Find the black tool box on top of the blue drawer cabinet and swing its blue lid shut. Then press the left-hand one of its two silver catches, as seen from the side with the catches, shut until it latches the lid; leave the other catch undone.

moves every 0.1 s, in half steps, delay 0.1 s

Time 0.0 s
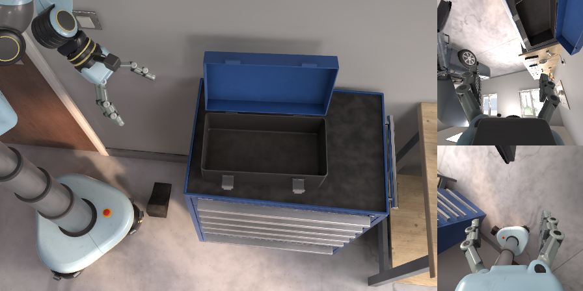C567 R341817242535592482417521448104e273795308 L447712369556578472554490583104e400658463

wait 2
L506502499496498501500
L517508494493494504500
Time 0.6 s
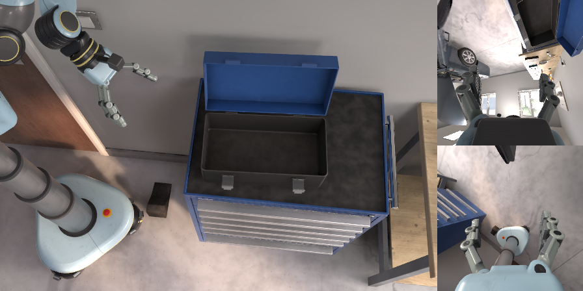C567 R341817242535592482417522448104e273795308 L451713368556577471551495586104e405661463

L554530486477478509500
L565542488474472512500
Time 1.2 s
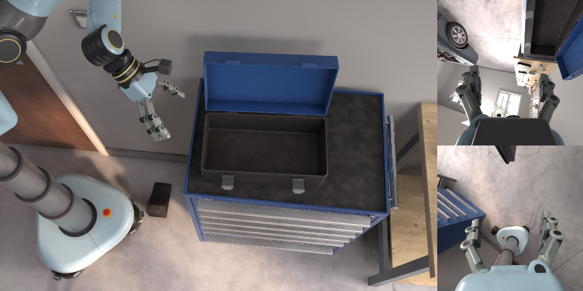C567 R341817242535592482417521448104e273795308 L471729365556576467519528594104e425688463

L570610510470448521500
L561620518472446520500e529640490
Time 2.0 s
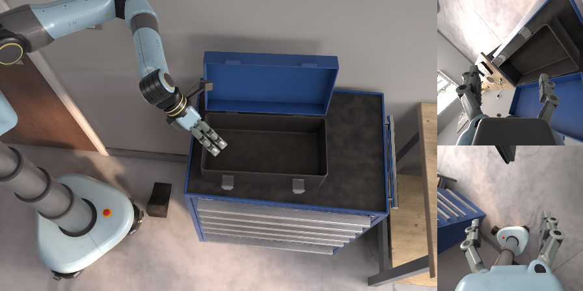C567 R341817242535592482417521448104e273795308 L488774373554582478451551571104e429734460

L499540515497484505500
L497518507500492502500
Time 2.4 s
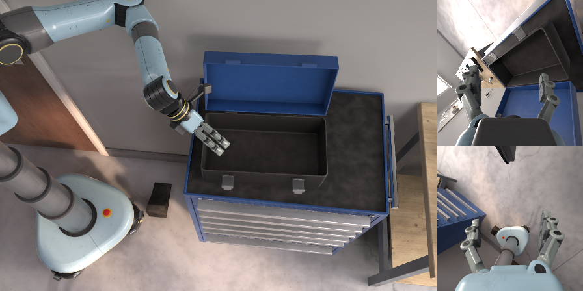C567 R341817242535592482417521448104e273795308 L488780375553583482445550566104e427740459

hold
hold
hold
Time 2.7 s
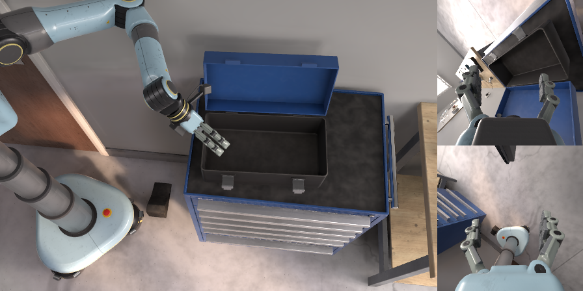C567 R341817242535592482417521448104e273795308 L488780375554582482445550567104e427740459

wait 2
L498496500
hold
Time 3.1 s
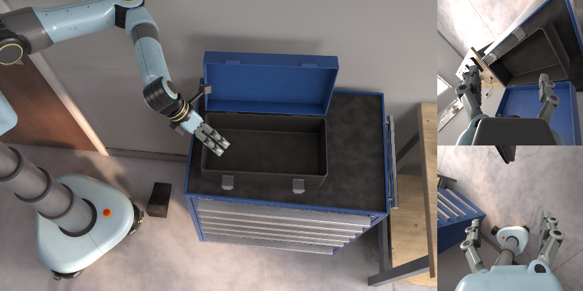C567 R341817242535592482417521448104e273795308 L488779375554582482445550567104e427740459

hold
L500500500
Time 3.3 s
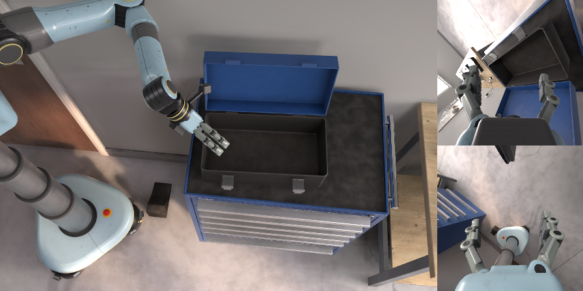C567 R341817242535592482417521448104e273795308 L488779375554582482445550567104e428739459

hold
L511496496494492501500
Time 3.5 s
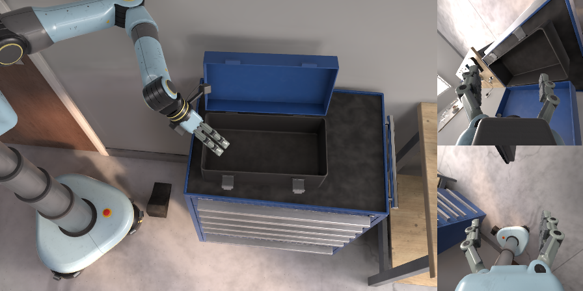C567 R341817242535592482417521448104e273795308 L488779375554582482445550567104e427740459

L537490480485474505500
L557486470476458511500
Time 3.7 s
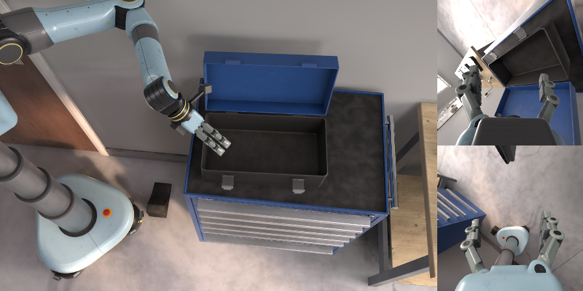C567 R341817242535592481417521448104e273795308 L492778373553583482437553557104e427746455

L563484470470452514500
L565482488472450512500
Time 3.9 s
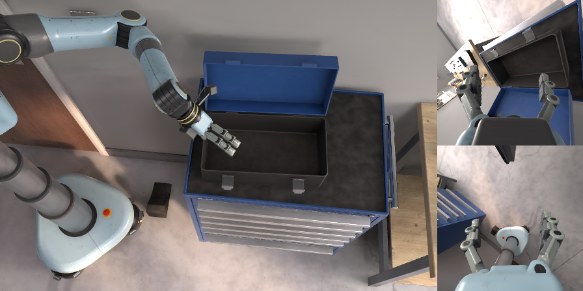C567 R341817242535592481417521448104e273795308 L497777371552584482428554544104e428755445

L562478511471448510500
L560476530471446510500
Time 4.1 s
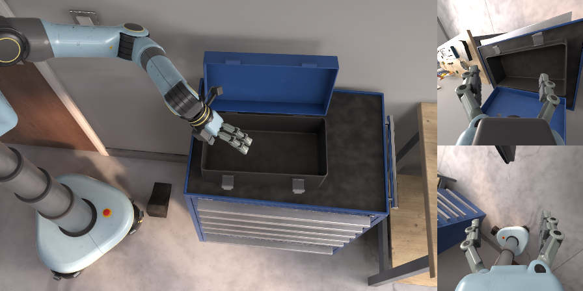C567 R341817241535592482417521448104e273795308 L504775371551584483420554525104e429756440

L561474546471446508500
L561476555473446508500
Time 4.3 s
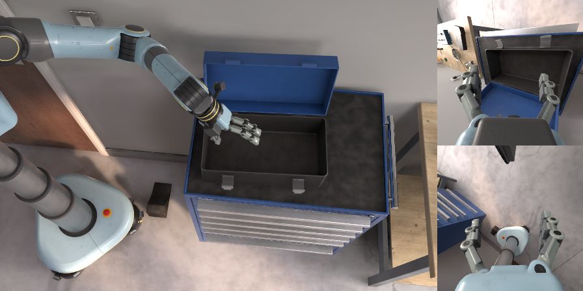C567 R341817242535592482417521448104e273795308 L510772375551584484415553504104e431754440

L559478559473446508500
L556476564473446508500
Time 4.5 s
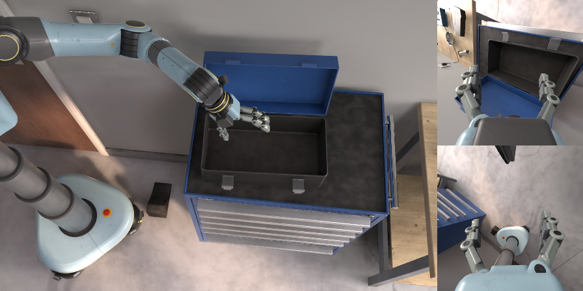C567 R341817242535592482417521448104e273795308 L516770381551585486415549483104e432750441

L555476568475446507500
L552476571475446507500
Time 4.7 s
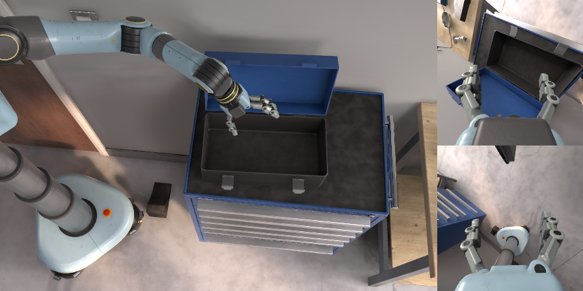C567 R341817242535592482417521448104e273795308 L521768388551585487418544463104e433747442

L550478573475446507500
L546478574475446507500
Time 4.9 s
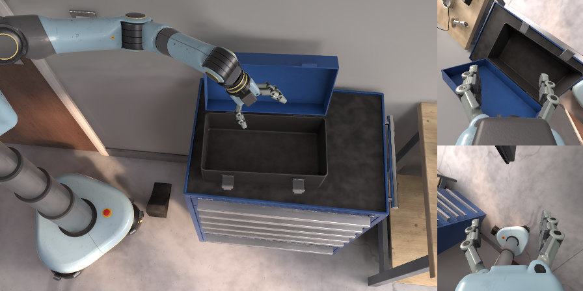C567 R341817242535592482417521448104e273795308 L526766395551585489426537444104e434744443

L544480574475446505500
L540482575473446506500
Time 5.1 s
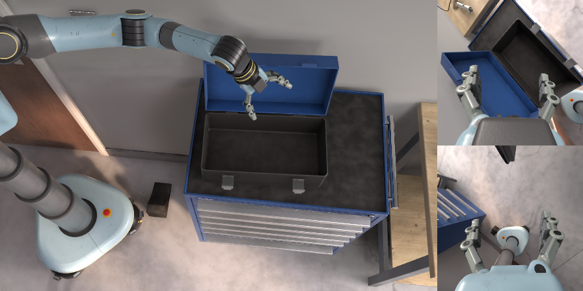C567 R341817242535592482417521448104e273795308 L531764403551586491437529428104e435741443

L537484576473448506500
L533486579473448506500
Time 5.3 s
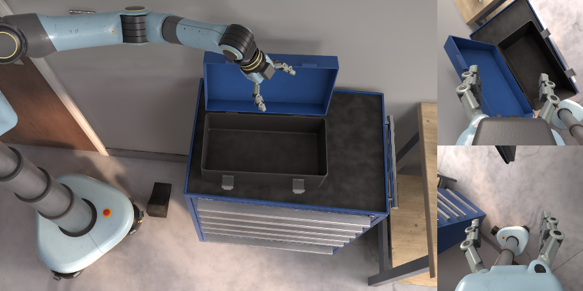C567 R341817242535592482417522448104e273795308 L535762411550586491451520415104e436738444

L531488577473448506500
L529490578473446506500
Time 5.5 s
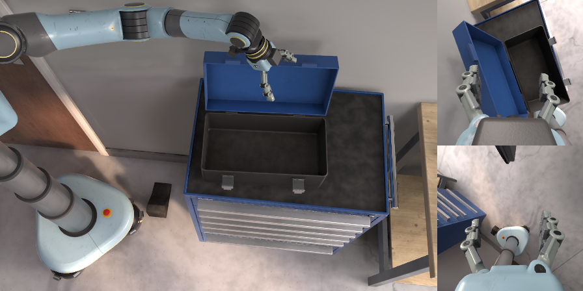C567 R341817242535592482417521448104e273795308 L538761419550586491466510406104e436736444

L524492575472448504500
L520494575472448504500
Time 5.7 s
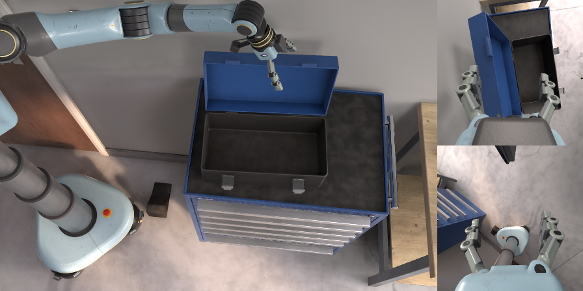C567 R341817242535592482417521448104e273795308 L541760426549587492484499401104e437734444

L518494576470448504500
L514494565474454503500
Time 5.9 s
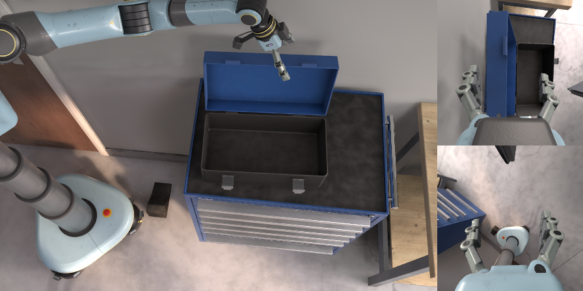C567 R341817242535592482417521448104e273795308 L542760434549587491502489401104e437731445

L508498537486474501500
hold
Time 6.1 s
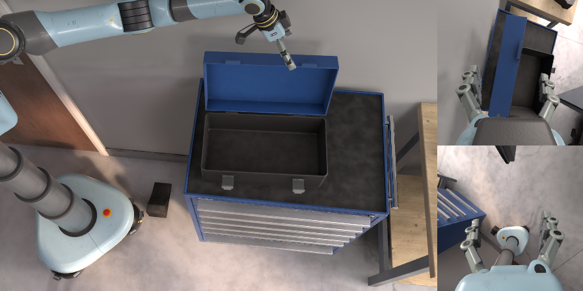C567 R341817242535592482417521448104e273795308 L543760439550586491514482403104e437730445

hold
L498498498
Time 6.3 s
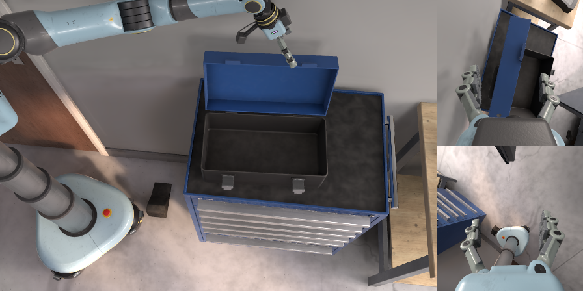C567 R341817242535592482417521448104e273795308 L543760439550586491514482403104e437730445

hold
hold
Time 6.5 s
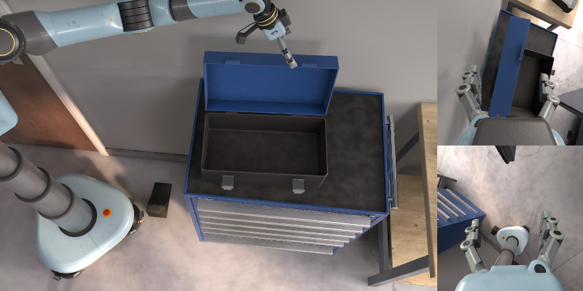C567 R341817242535592482417521448104e273795308 L543760439550586491514482403104e437730446

L513526501497500496500
L525554501495502495496
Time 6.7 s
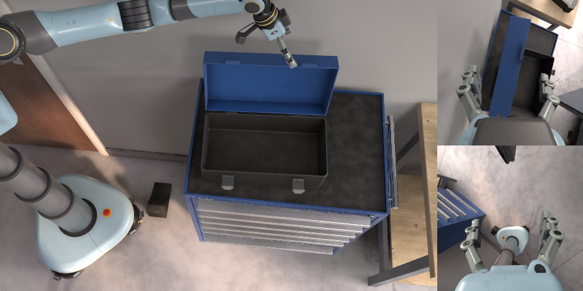C567 R341817242535592482417521448104e273795308 L544761439551586491513482403104e437730445

L529574494494504493500
L526566486498504492489
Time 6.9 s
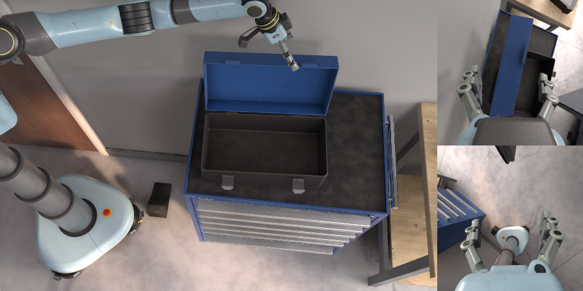C567 R341817242535592482417521448104e273795308 L547768439552584488512479403100e438732442

L510536471505506495500
L495502458509510496489
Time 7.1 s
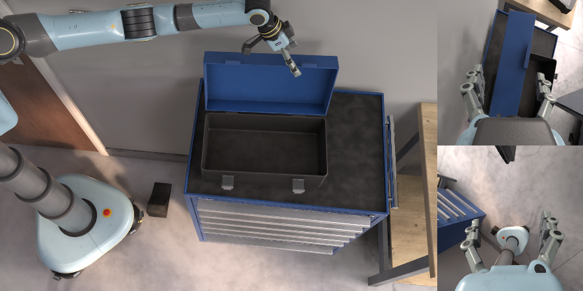C567 R341817242535592482417521448104e273795308 L549773436554584488510480403091e439734440

L485482448512512498500
L483480446514514497491
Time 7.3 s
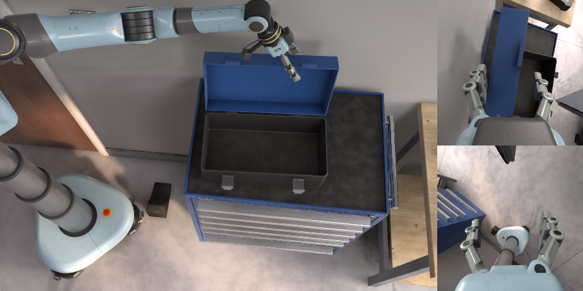C567 R341817242535592482417521448104e273795308 L548772432554583490505484401084e438736441

L484484442518518496500
L484488442523524493495
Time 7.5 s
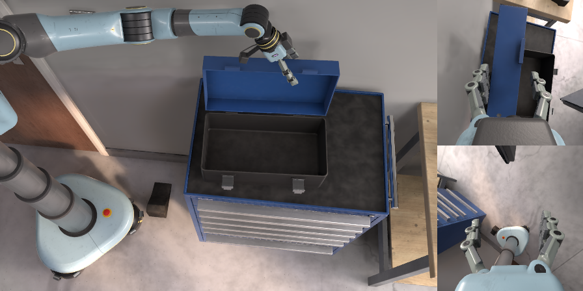C567 R341817242535592481417521448104e273795308 L546770426555583492500490400077e437738441

L482492444527528492500
L483496448527528492500
